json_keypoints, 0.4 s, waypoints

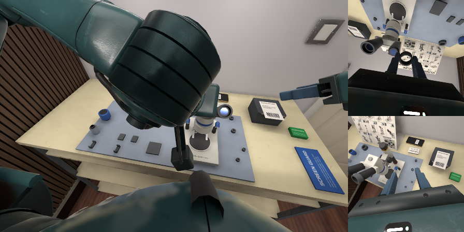R 414 -227 1156, 61 36 -71, 51 -86 0, 48. L 339 33 1144, 69 -1 -73, 2 100 0, 32. Base. Head 10 46. Camera 109 14 1345, 69 12 -72, 17 -99 0
{"right": {"points": [340.7, -270.3, 1241.3, 396.1, -197.6, 1156.4, 431.0, -255.7, 1156.5]}, "left": {"points": [256.9, 34.1, 1231.0, 339.9, 58.9, 1143.9, 339.0, 6.7, 1143.8]}, "base": [0.0, 0.0, 0.000], "head": [0.173, 0.802]}

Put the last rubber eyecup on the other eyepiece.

{"right": {"points": [340.6, -270.1, 1240.8, 396.0, -197.4, 1155.9, 430.9, -255.6, 1155.9]}, "left": {"points": [258.6, 0.7, 1225.5, 343.0, 8.3, 1139.9, 342.4, -11.9, 1139.9]}, "base": [0.4, 0.0, 0.000], "head": [0.171, 0.801]}
